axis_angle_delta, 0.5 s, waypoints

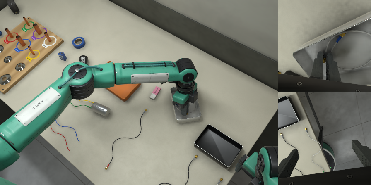R 643 -252 224, 0 0 -100, 0 -100 0, 110. L 735 109 21, -20 -23 -95, 94 24 -25, 7. Camera 350 -234 1068, 25 44 -86, 76 -64 -11

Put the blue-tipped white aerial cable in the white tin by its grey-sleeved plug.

right position: 0.0 0.0 0.0; rotation: -0.52 -0.85 0.09 0.1
left position: 0.0 0.0 0.0; gripper: 1.8
